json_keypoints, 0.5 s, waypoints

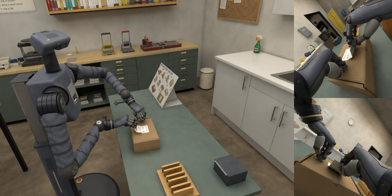R 447 -30 929, 77 2 -64, 64 2 77, 0, tips 15 40 124, 21 52 126, 4 53 125, -12 50 121, -28 49 109. L 491 46 895, 19 -29 -94, -48 80 -35, 0, tips 11 -45 122, 21 -49 125, 3 -52 126, -13 -51 122, -27 -53 109. Base. Camera 395 -1054 1664, 12 87 -47, 98 -17 -6
{"right": {"points": [354.7, -32.0, 1005.4, 440.4, -29.7, 920.9, 453.2, -29.4, 936.2], "thumb": [15.2, 39.7, 123.9], "index": [21.0, 52.3, 125.8], "middle": [4.1, 52.7, 124.9], "ring": [-12.2, 49.6, 120.9], "little": [-27.9, 48.8, 109.1]}, "left": {"points": [468.3, 81.9, 1007.2, 485.8, 54.5, 891.3, 495.4, 38.5, 898.2], "thumb": [11.1, -45.1, 121.6], "index": [21.3, -49.1, 125.1], "middle": [3.1, -52.2, 125.9], "ring": [-12.7, -50.8, 122.1], "little": [-27.3, -53.2, 109.2]}, "base": [0.0, 0.0, 0.000]}

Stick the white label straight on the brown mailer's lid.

{"right": {"points": [362.7, -32.1, 1015.1, 448.5, -29.8, 930.5, 461.3, -29.4, 945.9], "thumb": [15.4, 46.5, 122.1], "index": [20.5, 46.5, 123.7], "middle": [4.2, 52.4, 124.5], "ring": [-12.1, 50.2, 121.5], "little": [-27.9, 48.7, 109.1]}, "left": {"points": [469.5, 81.3, 1000.5, 485.8, 54.5, 884.2, 495.5, 38.4, 891.0], "thumb": [14.9, -46.0, 121.9], "index": [20.8, -46.1, 123.9], "middle": [3.6, -49.0, 124.5], "little": [-27.3, -53.3, 109.2]}}
